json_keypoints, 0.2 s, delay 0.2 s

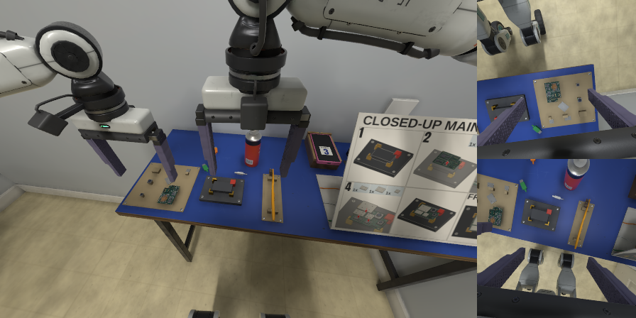R 373 -9 1005, 0 0 -100, 0 -100 0, 128. L 412 241 935, -1 0 -100, 9 100 0, 128. Base. Head 2 45. Camera 151 3 1252, 71 2 -71, 4 -100 0
{"right": {"points": [372.7, -9.0, 1124.9, 372.7, 65.0, 1005.0, 372.7, -83.0, 1004.9]}, "left": {"points": [412.3, 241.4, 1055.4, 418.5, 315.1, 935.4, 404.8, 167.7, 935.4]}, "base": [0.0, 0.0, 0.000], "head": [0.035, 0.786]}

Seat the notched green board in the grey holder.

{"left": {"points": [428.5, 227.6, 966.9, 432.4, 268.8, 847.1, 425.2, 187.4, 846.7]}}
